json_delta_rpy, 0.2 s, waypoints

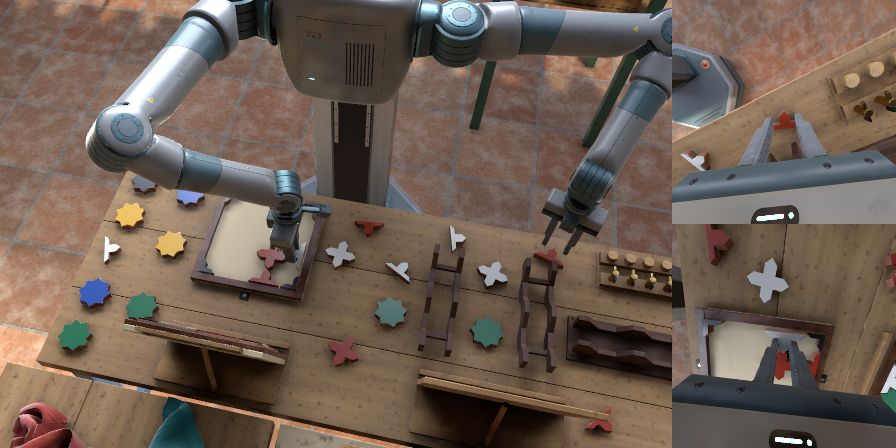R 427 -65 60, 0 0 -100, 100 -5 0, 21. L 293 557 55, 0 0 -100, 35 94 0, 41. Base. Camera 1168 184 1429, -52 -10 -85, -17 98 -1

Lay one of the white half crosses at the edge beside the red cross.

{"right": {"position": {"x": 0.0, "y": -0.8, "z": -3.7}, "rotation": {"roll": -0.1, "pitch": 0.1, "yaw": 0.5}, "grip": 0.08}, "left": {"position": {"x": 0.4, "y": 0.1, "z": -4.3}, "rotation": {"roll": -0.1, "pitch": 0.1, "yaw": 0.5}}, "base": {"forward": 0.0, "left": -0.1, "turn_left": 0.0}}
